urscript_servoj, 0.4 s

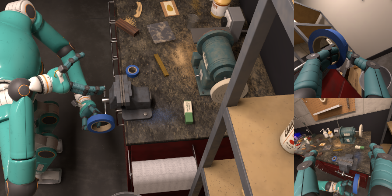R joints 43 88 58 141 -84 78 -35, 396 -239 1147, 85 44 -29, 39 -89 -22, 126, tips 0 -75 146, 12 74 147, -12 74 147. L joints 56 19 -59 103 -146 -4 -140, 373 -233 787, 24 -95 22, -65 -32 -68, 13, tips 0 15 143, 12 -16 144, -12 -16 145. Torso joints 320. Camera 476 -992 2060, 9 57 -82, 99 -11 3
servoj([0.7591, 1.5400, 1.0116, 2.4681, -1.4705, 1.3587, -0.6098]) # right
rq_move(0) # right
set_thumb([0.000, -0.075, 0.146]) # right
set_index([0.012, 0.074, 0.147]) # right
set_middle([-0.012, 0.074, 0.147]) # right
servoj([0.9692, 0.3280, -1.0357, 1.7933, -2.5533, -0.0718, -2.4506]) # left
rq_move(228) # left
set_thumb([0.000, 0.015, 0.143]) # left
set_index([0.012, -0.016, 0.144]) # left
set_middle([-0.012, -0.016, 0.145]) # left
set_torso([0.320])

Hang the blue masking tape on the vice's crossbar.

servoj([1.0175, 0.3449, -1.0733, 1.7106, -2.5405, -0.1640, -2.4224]) # left
rq_move(255) # left
set_thumb([0.000, -0.010, 0.129]) # left
set_index([0.012, 0.005, 0.135]) # left
set_middle([-0.012, 0.005, 0.136]) # left
